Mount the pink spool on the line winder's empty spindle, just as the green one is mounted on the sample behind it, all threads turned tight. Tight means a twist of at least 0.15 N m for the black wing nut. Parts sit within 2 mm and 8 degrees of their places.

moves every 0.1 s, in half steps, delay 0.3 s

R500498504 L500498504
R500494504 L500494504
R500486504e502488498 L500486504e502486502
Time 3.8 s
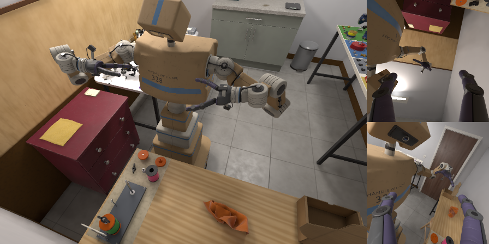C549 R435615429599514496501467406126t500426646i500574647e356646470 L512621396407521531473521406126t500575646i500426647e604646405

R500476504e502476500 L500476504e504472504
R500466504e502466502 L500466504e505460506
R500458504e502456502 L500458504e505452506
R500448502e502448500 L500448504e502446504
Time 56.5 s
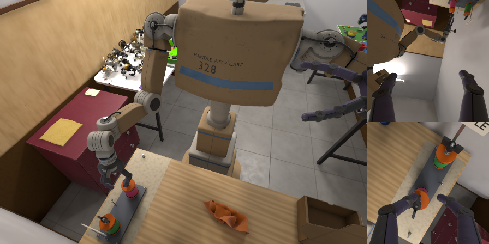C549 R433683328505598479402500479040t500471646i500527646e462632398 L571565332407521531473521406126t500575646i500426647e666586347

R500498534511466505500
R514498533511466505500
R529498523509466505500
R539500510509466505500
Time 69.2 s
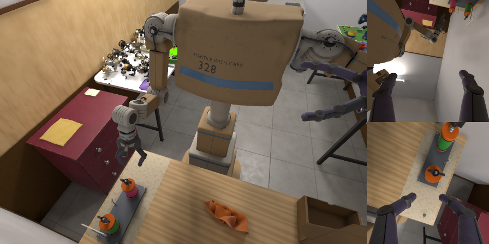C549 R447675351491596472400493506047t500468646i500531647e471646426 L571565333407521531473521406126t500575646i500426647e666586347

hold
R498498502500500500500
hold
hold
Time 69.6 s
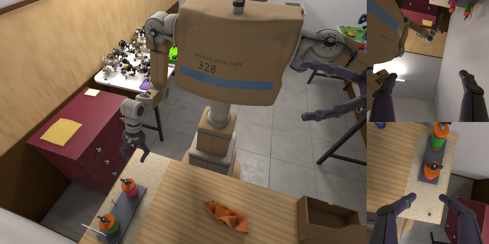C549 R448674354488594468401493516047t500468646i500531647e471647433 L571565333407521531473521406126t500575646i500426647e666586347

hold
hold
hold
hold
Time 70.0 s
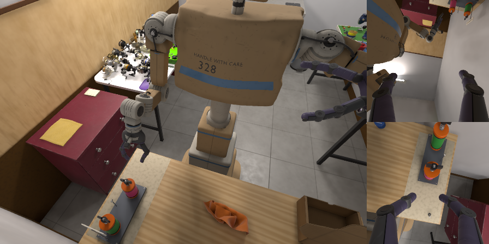C549 R448674354488594468401493516047t500468646i500531647e470647433 L571565333407521531473521406126t500575646i500426647e666586347

hold
hold
hold
hold
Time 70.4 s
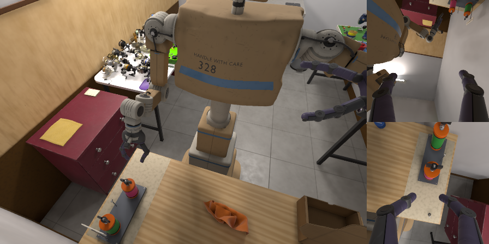C549 R448674354488594468401493516047t500468646i500531647e470647433 L571565333407521531473521406126t500575646i500426647e666586347

done
